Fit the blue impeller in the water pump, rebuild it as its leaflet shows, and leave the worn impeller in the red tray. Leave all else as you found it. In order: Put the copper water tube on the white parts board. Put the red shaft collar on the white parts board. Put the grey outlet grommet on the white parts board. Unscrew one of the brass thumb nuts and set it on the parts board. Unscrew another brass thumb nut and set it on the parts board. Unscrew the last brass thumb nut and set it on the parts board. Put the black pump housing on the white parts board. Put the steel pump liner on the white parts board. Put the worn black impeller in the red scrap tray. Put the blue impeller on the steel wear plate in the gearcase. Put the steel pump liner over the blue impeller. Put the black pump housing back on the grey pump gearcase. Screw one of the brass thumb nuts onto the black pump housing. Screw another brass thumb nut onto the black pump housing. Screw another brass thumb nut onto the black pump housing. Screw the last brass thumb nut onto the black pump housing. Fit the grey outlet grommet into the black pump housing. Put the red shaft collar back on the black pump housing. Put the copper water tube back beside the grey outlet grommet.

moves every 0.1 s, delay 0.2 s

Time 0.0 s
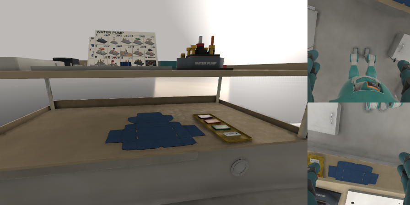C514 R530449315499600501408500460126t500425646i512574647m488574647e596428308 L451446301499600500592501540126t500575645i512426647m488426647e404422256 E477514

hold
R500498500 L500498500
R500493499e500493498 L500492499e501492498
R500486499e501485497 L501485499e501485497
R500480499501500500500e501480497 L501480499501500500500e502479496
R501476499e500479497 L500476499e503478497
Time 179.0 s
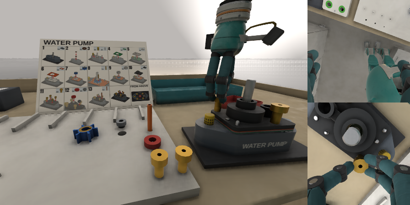C518 R538518324500600500450500413015t500484644i512517646m488516646e609460301 L410447244500600499588501548126t500575645i512426647m488426647e389423181 E471518

R500500500500445501500
R500500500500467500500
R500500500500489500500
R501500500500498500500
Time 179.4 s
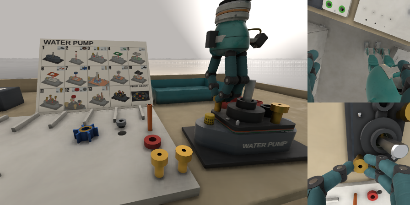C518 R538518324500600500524500403015t500484644i512516646m488516646e609460301 L410447244500600499588501548126t500575645i512426647m488426647e389423182 E471518

hold
Rt500511496i500492497m500492497
R501500500500501500500t500504499i500497499m500497499
R501500500500504500500t500499500i500501500m500501500
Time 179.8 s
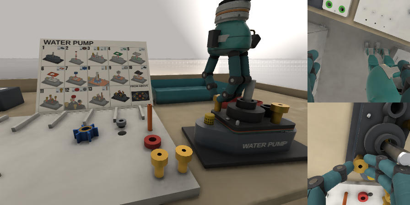C518 R537518324500600500533500406015t500484644i512516646m488516646e609460301 L410447244500600499588501548126t500575645i512426647m488426647e389423182 E471518

R501500500500517500500t500498500i500502500m500502500
R501500500500532499500i500502500m500502500
R501500500500545499500
R501500500500553500500
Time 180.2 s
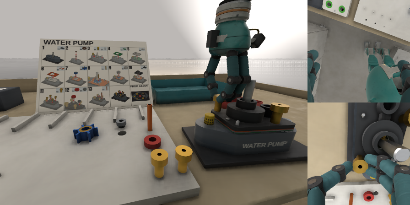C518 R538518324500600500508500400020t500481645i512518646m488519646e609460301 L410447244500600499588501548126t500575645i512426647m488426647e389423182 E471518

R501500499501557500500e501495498
R501500499501559500500
R500500500500558500500
R500501499500559500500
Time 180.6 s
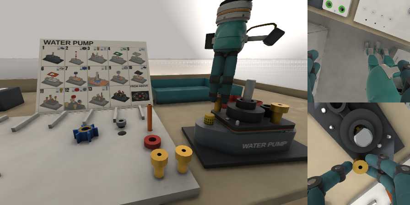C518 R538518324500600501431500428021t500481645i512519646m488520646e610458301 L410447244500600499588501548126t500575645i512426647m488426647e389423181 E471518

R500500499500558499500
R500499499500554500500t500499500
R500500500500534500500
R500500500500512500500
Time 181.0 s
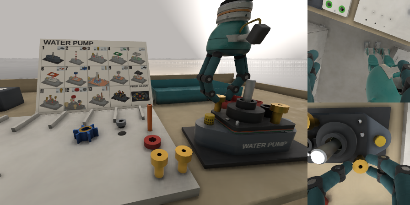C518 R538518324500600500400500506021t500481645i512519646m488519646e610459301 L410447244500600499588501548126t500575645i512426647m488426647e389423181 E471518

hold
hold
R501500500500499500500t500503501i500497501m500497501
R501500500500498500500t500501500i500499500m500499500
R500500500500497500500t500506498i500495498m500495498
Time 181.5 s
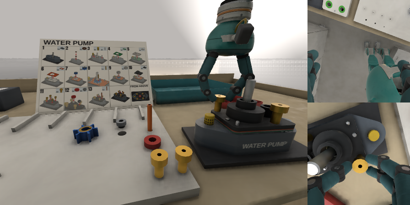C518 R538518324500600500401500517022t500481645i512519646m488519646e610459301 L410447244500600499588501548126t500575645i512426647m488426647e389423181 E471518

R500500500500494500500t500510496i500492497m500491497
R500500500500484500500m500492497e499497500
R500500500500471500500t500510497i500492498m500491498
R500500501500457500500
